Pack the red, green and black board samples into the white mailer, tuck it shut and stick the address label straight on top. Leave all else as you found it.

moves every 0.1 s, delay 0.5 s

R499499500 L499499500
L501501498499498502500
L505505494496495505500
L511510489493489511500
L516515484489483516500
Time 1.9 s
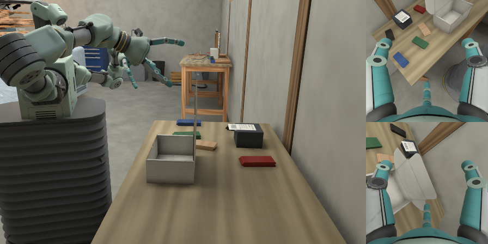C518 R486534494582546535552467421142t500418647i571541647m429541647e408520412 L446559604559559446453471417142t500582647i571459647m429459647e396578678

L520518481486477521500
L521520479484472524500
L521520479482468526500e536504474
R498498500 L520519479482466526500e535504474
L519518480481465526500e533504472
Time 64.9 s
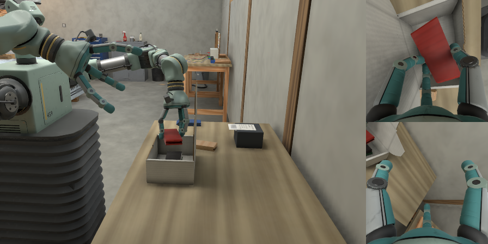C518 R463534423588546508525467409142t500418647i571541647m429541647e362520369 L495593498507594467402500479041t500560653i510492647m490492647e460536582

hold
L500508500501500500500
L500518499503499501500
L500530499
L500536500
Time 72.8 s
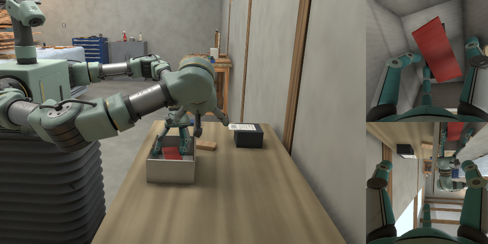C518 R511559457511550586415460534142t500418647i571541647m429541647e438552400 L495612499506595469402500478072t500588644i519488646m482488647e462546580

Ri490494500m510494500 L499480501m495497502
R499498501501500500500t500510499i491495499m509495499 L500464502499498501500
Rt500506500i491495500m509495500 L499451503498495502500t500495501i501500500m501501500
R498498501t500505500i490495500m510495500 L497446507496485505500m503503499
Rt500505500i490494500m510494500 L493446511493475509500t500495501
Rt500507500i490494500m510494500 L489451516490467513500t500493501
Rt500508500i491494500m509494500 L487455519489462516500t500493501m501501499
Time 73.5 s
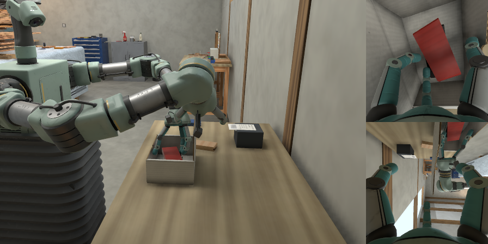C518 R512559456511550586415460534124t500429647i561535647m439535647e438552400 L495609498506595469402499478075t500588644i519488646m478486648e462545580

Rt500508500i496498500m504498500 L487460521488461518500
Rt500508500i496498500m504498500 L488463521488460520500
Rt500509500i498499500m502499500 L490465520488461521500
Rt500504500i490494499m510494499 L492467519488461522500
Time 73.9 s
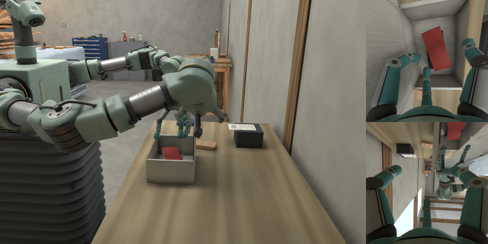C518 R511559456511549586415460534099t500438647i548528647m452528647e438553400 L494591501506593465409490459069t500581646i519488647m480488648e459536585

Ri499500500m501500500 L494468518489461522500
Rt500502500i501501500m499501500 L496469518489462523500
Rt500502500 L497469517489463524500
Rm498501500 L498470517489463526500
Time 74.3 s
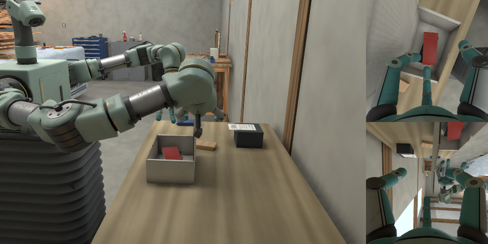C518 R511559456511549586415460534083t500449647i542524647m458524647e438553400 L491580507505589455438468429065t500576646i520488647m481489647e455534595

L499470517489464527500
L500470517489464528500
L501471517489465528500
L501471516489466529500
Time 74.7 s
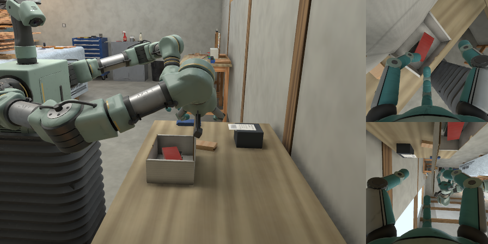C518 R512559457511549586415460534079t500451647i540523647m460523647e438553400 L490571511504585448475450417065t500576646i520488647m481489647e453534601

L502471517489467530500
L503471517489467531500e492497511
L507473519490468532500
L511476519490469532500
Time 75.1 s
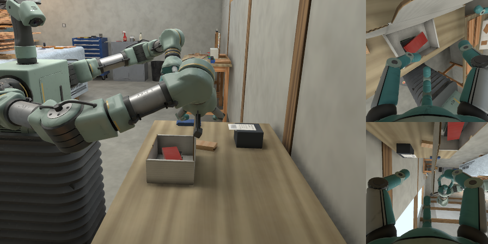C518 R512559457511549586415460534079t500452647i541524647m459524647e438553400 L490561517503578438529440425065t500576646i520488647m480489647e449534609

L517481520490470533500
L522488521490471534500
L527496520490472535500
L530504518490472536500
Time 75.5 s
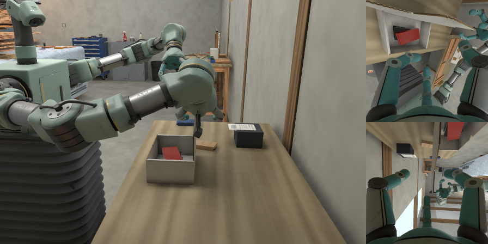C518 R512559457511549586415460534079t500452647i541524647m459524647e438553400 L491553521502572431565447446065t500576646i520488647m480489647e447534612

L533512515490473536500
L534518513491475536500
L534522511491477534500
L532524510492480531500
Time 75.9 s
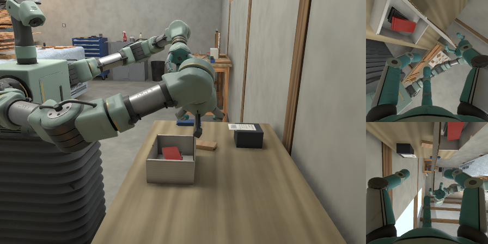C518 R511559457511549586415460534079t500452647i541524647m459524647e438553400 L496548527501565424593472477065t500576646i520488647m480489647e445534614

L527522508494484525500
L522519506495488520500
L514512503
hold
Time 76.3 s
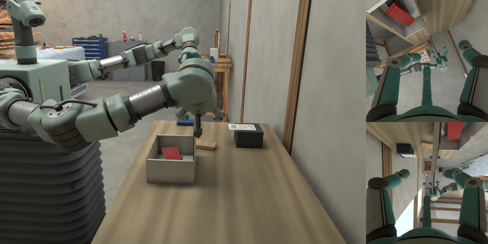C518 R512559457511549586415460534079t500452647i541524647m459524647e438553400 L506551531500557418599509506065t500576646i520488647m480489647e447538613

L501502500
L499500500500499501500
hold
hold
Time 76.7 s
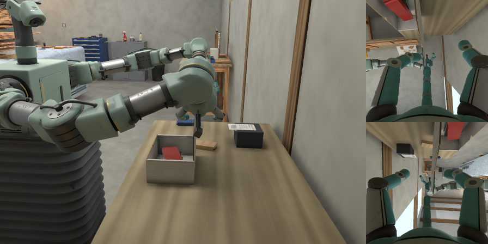C518 R512559457511549586415460534079t500452647i541524647m459524647e438553400 L515558534499551414591537521065t500576646i520488647m480489647e450543609

hold
hold
hold
R498499500 L497498500
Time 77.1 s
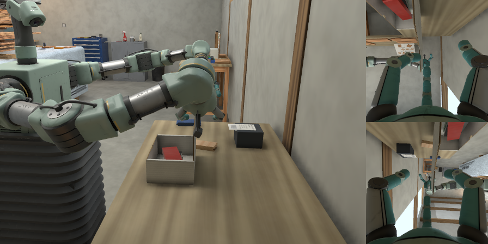C518 R511559457511549586415460534079t500452647i541524647m459524647e438553400 L517559534499550413589540523065t500576646i520488647m480489647e451544608

L497498499
L497498499
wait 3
R499502507 L498503493t500472500i522488500m478487500
R500507514 L498507486
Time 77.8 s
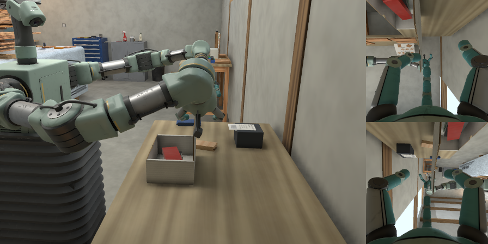C518 R512559457511549586415460534079t500452647i541524647m459524647e438553400 L517559534500550413589540523065t500576646i520488647m480489647e451544608

R501512523 L498512477
R502515528 L499515472
R503515528 L499515471
R502512526499499498500 L499513474501502498500
R501505521492492487500 L498504479506508486500
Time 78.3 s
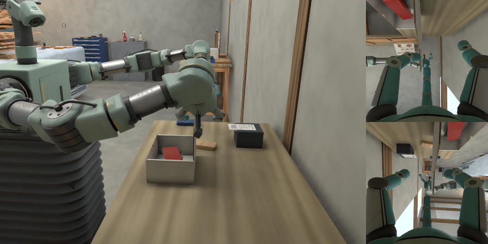C518 R512559457511549586415460534079t500452647i541524647m459524647e438553400 L517559533500550413589540523069t500560647i529483647m471483648e451545608

R499496518485485476500 L496496482511515474500
R496491514484481469500 L493491487511519467500
R492491510488481469500 L490492491507519467500
R488495509490481471500 L488495493506519469500
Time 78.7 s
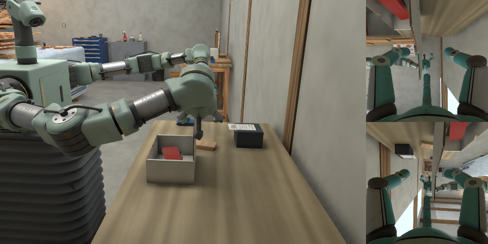C518 R513563464511549586415460534079t500452647i541524647m459524647e439556402 L517563526499550413589540523079t500548646i541476647m459476647e453547605

R488498509488482472500 L487498493508518471500
R488501510483482474500i500498500 L487501491514518472500
R489503512478484477500 L487503490519516474500
R490506512474486481500i501495500 L488506489523514477500i500504500
